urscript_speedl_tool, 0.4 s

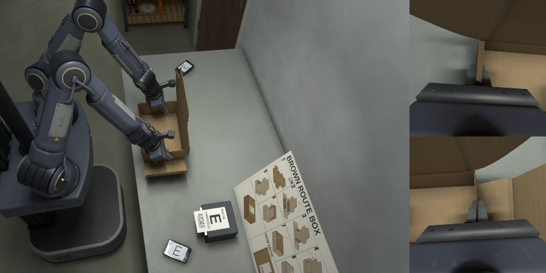R -10 1132 632, 49 87 10, 20 0 -98, 3. L -39 1151 872, 37 93 7, 17 1 -99, 9. Base. Camera 1177, 10 84 54, 99 -12 0

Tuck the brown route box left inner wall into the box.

speedl(in_tool([0.000, 0.000, 0.000, 0.00, 0.00, 0.00]), a=5) # right
rq_move(245) # right
speedl(in_tool([0.000, 0.000, 0.001, 0.00, 0.00, 0.00]), a=5) # left
rq_move(237) # left
set_base([0.000, 0.000, 0.000])
